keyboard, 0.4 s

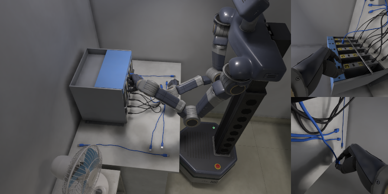R 213 1199 1074, 63 68 38, -50 -2 87, 1, tips 15 36 124, 16 58 126, 7 45 65, -10 42 58, -21 41 53. L -105 932 846, -69 71 15, -16 6 -99, 9, tips 15 -30 125, 15 -64 125, 7 -43 74, -10 -41 66, -21 -39 59. Base. Camera 1234, -1 77 64, 100 2 0

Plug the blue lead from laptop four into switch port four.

R> a3 r22 w60 k5 q6 l2 x1 thumb 0 1 0
